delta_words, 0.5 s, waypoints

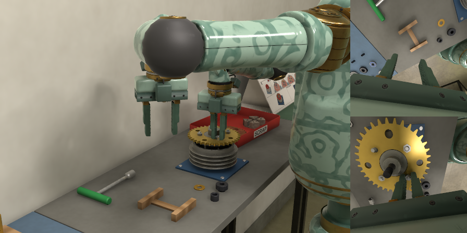R 121 448 1178, 0 100 0, 92 0 -39, 12. L -30 351 953, 0 100 -1, 98 0 19, 49. Base. Camera 1402, 0 32 95, 100 0 0

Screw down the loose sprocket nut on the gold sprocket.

R down 1 cw 64 close 3 L right 0 B500500500
